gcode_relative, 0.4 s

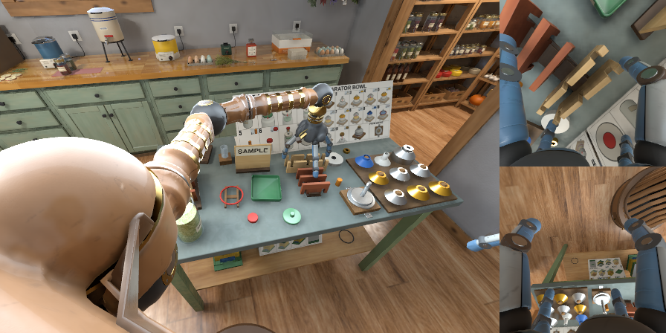R 584 -345 231, 0 0 -100, 0 100 0, 195, tips 0 -110 179, 109 0 179, 0 109 179, -109 0 179. L 821 276 76, 0 0 -100, -66 76 0, 178, tips 0 100 180, 141 0 162, 0 -98 180, -140 0 162. Base. Head 37 44. Camera 103 49 689, 57 44 -70, 61 -79 0

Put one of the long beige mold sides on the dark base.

T2 G91 G1 X-1.6 Y18.4 Z49.2 A-0.3 B0.4 C-0.5 S162.9
T2 M100 (thumb) 0.0 -4.1 -0.8
T2 M100 (index) -9.3 0.0 6.8
T2 M100 (middle) 0.0 3.0 -1.3
T2 M100 (ring) 10.8 0.0 7.0
